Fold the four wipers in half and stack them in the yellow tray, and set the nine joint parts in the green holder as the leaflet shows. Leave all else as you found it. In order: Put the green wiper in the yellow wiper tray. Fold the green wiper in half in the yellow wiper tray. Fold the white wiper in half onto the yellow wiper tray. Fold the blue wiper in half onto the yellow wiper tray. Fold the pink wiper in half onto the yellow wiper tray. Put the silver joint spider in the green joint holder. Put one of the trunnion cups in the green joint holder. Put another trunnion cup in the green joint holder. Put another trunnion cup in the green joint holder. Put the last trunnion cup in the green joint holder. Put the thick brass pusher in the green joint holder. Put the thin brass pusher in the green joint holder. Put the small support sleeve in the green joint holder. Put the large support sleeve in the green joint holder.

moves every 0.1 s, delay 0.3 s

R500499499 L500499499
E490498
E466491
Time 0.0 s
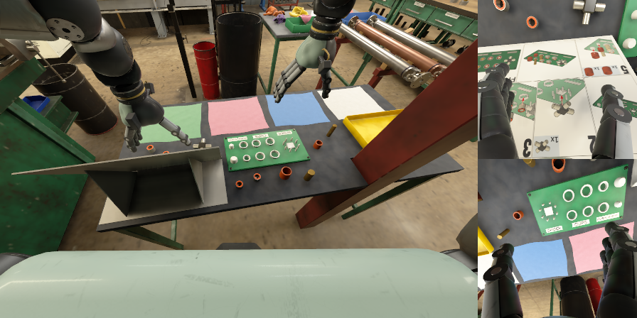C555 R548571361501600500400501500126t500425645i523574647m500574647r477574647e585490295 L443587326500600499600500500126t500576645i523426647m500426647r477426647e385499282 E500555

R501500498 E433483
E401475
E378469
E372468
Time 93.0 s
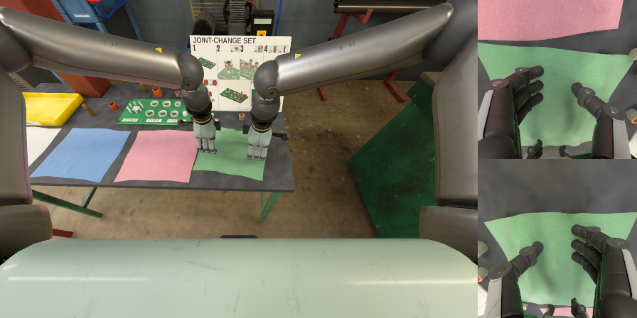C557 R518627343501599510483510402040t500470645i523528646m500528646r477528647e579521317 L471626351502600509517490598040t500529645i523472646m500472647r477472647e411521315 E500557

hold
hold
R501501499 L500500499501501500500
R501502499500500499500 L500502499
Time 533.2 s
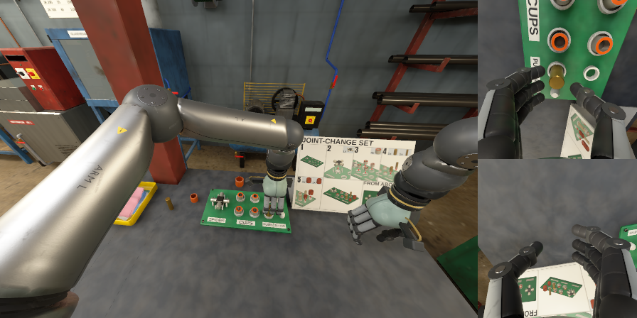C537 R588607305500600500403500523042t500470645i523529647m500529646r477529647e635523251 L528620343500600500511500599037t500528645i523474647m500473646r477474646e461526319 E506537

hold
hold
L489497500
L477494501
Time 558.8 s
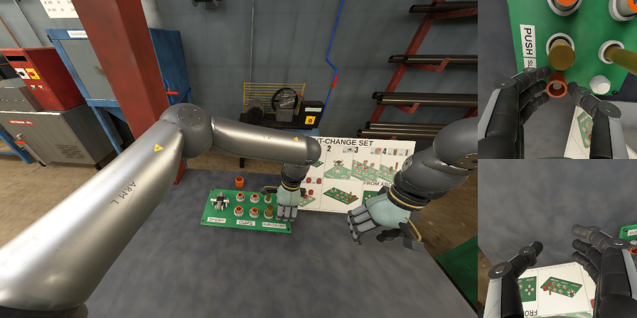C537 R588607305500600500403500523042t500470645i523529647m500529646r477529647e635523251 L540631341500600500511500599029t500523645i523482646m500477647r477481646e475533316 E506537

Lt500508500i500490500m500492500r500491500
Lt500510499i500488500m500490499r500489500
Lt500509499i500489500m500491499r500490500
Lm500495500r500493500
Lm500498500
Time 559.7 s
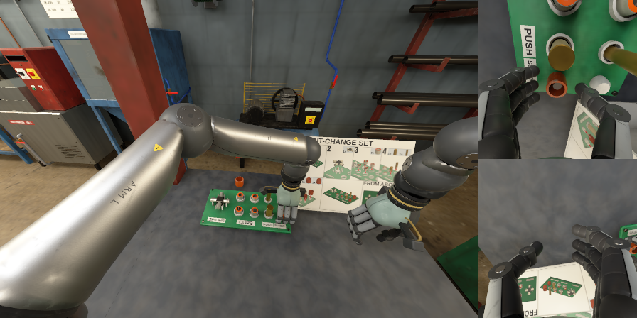C537 R588607305500600500403500523042t500470645i523529647m500529646r477529647e635523251 L540631341500600500511500599054t500536645i523466646m500465646r477465646e475533316 E506537

L499498499
L499495499
L499490499
L499484499
L499478499
L499474499
L498473500
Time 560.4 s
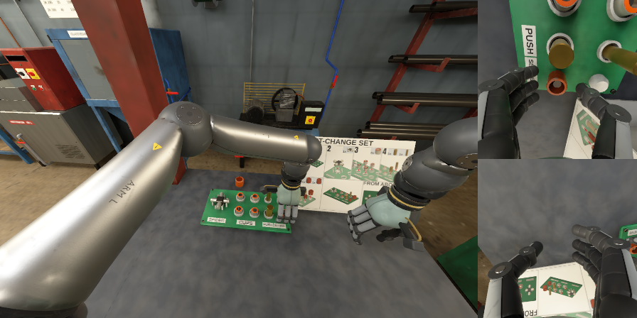C537 R588607305500600500403500523042t500470645i523529647m500529646r477529647e635523251 L540628341500600500511500599054t500536645i523466646m500465646r477465646e474531315 E506537

L496475501
L496481501
hold
L499498499
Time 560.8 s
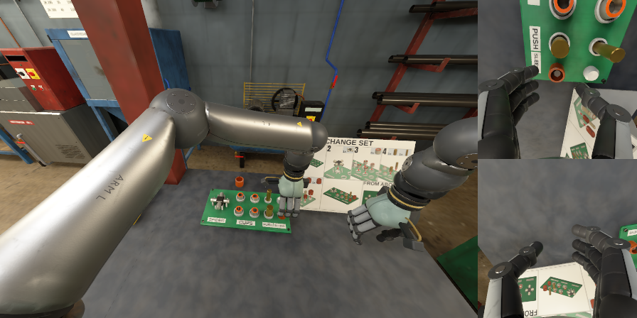C537 R588607305500600500403500523042t500470645i523529647m500529646r477529647e635523251 L540618341500600500511500599054t500536645i523466646m500465646r477465646e473525314 E506537

hold
hold
L492498504
L484496509
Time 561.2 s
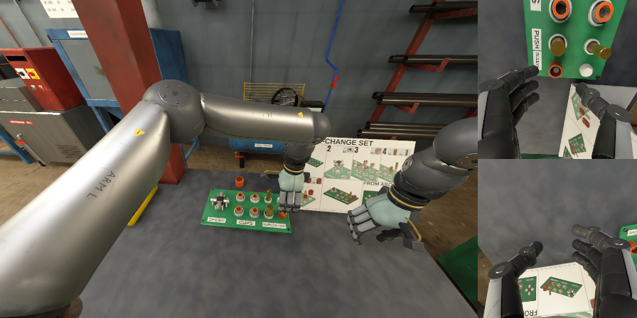C537 R588607305500600500403500523042t500470645i523529647m500529646r477529647e635523251 L540614342500600500511500599054t500536645i523466646m500465646r477465646e473524313 E506537

L476494516e487494503
L472494521
L471495524
L471498524
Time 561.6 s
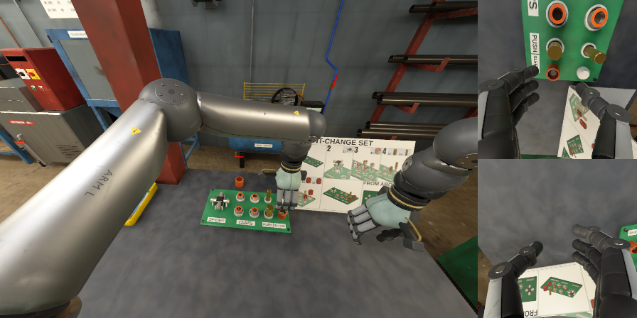C537 R588607305500600500403500523042t500470645i523529647m500529646r477529647e634523251 L535613345500600500511500599054t500536645i523466646m500465646r477465646e468522315 E506537

L471499527
L472500528
L472502529
L473503530
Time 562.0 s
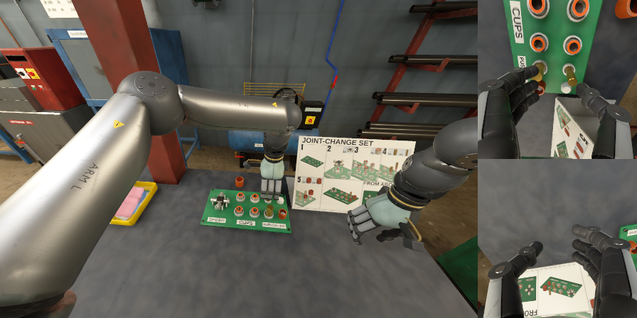C537 R588607305500600500403500523042t500470645i523529647m500529646r477529647e635523251 L525612354500600500511500599054t500536645i523466646m500465646r477465646e462521316 E506537

L474504531
L475505529
L477506528
L480508525
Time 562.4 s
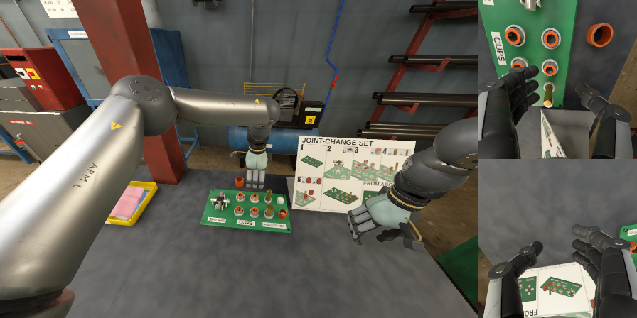C537 R588607305500600500403500523042t500470645i523529647m500529646r477529647e635523251 L513613367500600500511500599054t500536645i523466646m500465646r477465646e459523318 E506537

L484513521
L488518516
L491517512501500501500
L493514507
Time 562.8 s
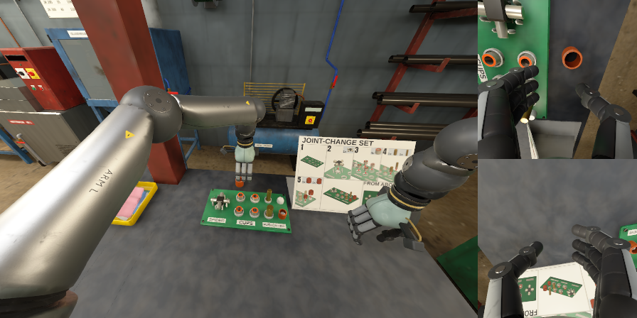C537 R588607305500600500403500523042t500470645i523529647m500529646r477529647e635523250 L503616381501600499511501599054t500536645i523466646m500465646r477465646e461530320 E506537

L496508502e505514502
hold
hold
hold
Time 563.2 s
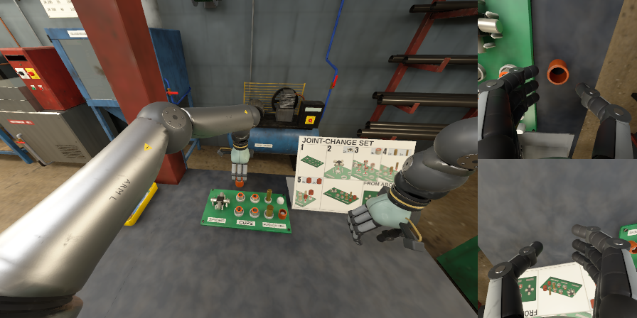C537 R588607305500600500403500523042t500470645i523529647m500529646r477529647e635523250 L500624386500600500511500599054t500536645i523466646m500465646r477465646e463536321 E506537

hold
hold
L498505499
L498510498
L498512498
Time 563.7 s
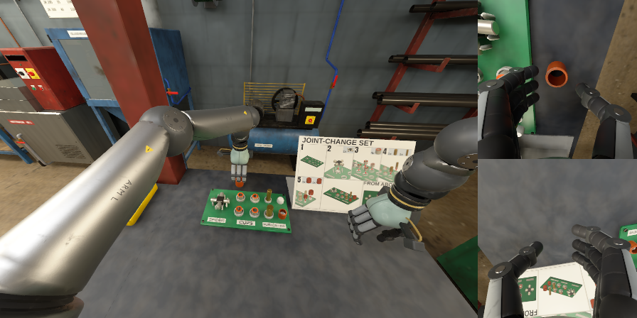C537 R588606305500600500403500523042t500470645i523529647m500529646r477529647e635523250 L500624387500600500511500599054t500536645i523466646m500465646r477465646e463536321 E506537

L498512498
L498512498
L499511498
L499506499
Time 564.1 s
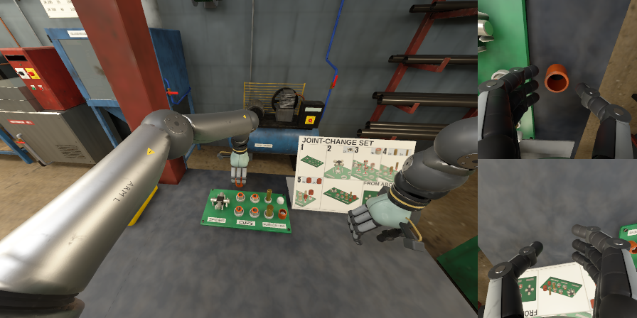C537 R588606305500600500403500523042t500470645i523529647m500529646r477529647e635523250 L500628387500600500511500599054t500536645i523466646m500465646r477465646e463538321 E506537

hold
hold
hold
hold
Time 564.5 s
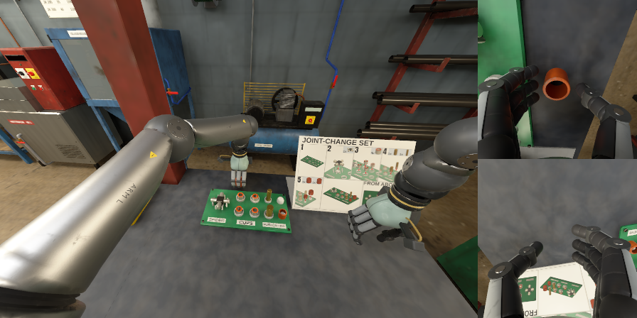C537 R588606305500600500403500523042t500470645i523529647m500529646r477529647e635523250 L500632387500600500511500599054t500536645i523466646m500465646r477465646e463541322 E506537

Lt500498500i500501500m500501500r500501500
Lt500495500i500505500m500505500r500505500
Lt500492500i500508500m500508500r500508500
Lt500490500i500510500m500511500r500510500
Lt500497500i500501500m500501500r500501500
Li500500501m500500501r500500501
Lt500498500i500502500m500499500r500502500
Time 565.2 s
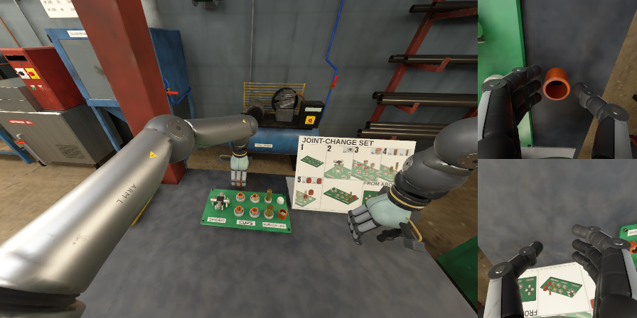C537 R588606305500600500403500523042t500470645i523529647m500529646r477529647e635523250 L500632387500600500511500599042t500530645i523472646m500471646r477472646e463541322 E506537

Li500501500m500502500r500501500
Lt500492498i500503499m500504499r500504499
Lt500498500i500502500m500503500r500503500
Lt500498500i500501500m500501500r500501500
Lt500494499i500503500m500504499r500503500
